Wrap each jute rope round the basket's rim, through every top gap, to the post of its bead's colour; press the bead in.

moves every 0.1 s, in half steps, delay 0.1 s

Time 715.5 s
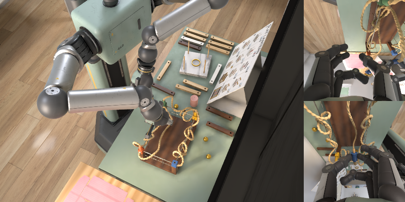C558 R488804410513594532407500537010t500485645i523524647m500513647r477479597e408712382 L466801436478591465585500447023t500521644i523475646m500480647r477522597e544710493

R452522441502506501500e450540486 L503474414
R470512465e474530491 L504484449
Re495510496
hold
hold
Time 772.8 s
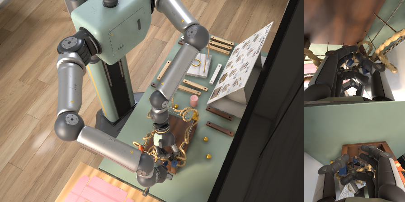C558 R488838371517590541412495548026t500477645i523524647m500521647r477479597e415741376 L496840385513587453595475481004t500512646i523499642m500490646r477522597e526740470

R509506527505516512500
R510504524504508507500
R511502522
hold
hold
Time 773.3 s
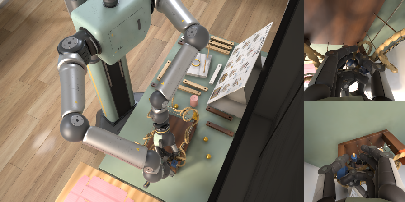C558 R491839376514589543418486556026t500477645i523524647m500521647r477479597e418742376 L496840385513587453595475481004t500512646i523499642m500490646r477522597e526740470

hold
hold
Rt500507500m500495501
R501496504m500493500
hold
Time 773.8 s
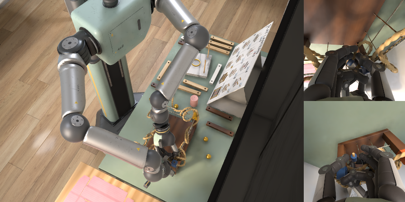C558 R491840376514589543418486556022t500479645i523524647m500519647r477479597e418743376 L496840385513587453595475481004t500512646i523499642m500490646r477522597e526740470

R501496504500502500500m500491498
Rm500491498
R499498502m500491498
Rt500503499m500491497
Rt500504498m500490496
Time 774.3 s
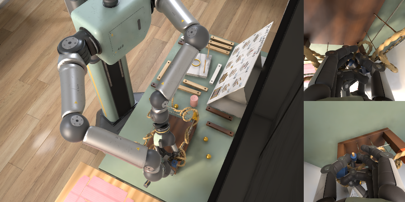C558 R491839377514589543419486556012t500482646i523524647m500512647r477479597e417743376 L496840385513587453595475481004t500512646i523499642m500490646r477522597e526740470

Rt500506498
Rt500508497
Rt500509497
hold
Lt500505499i500488504m500493500
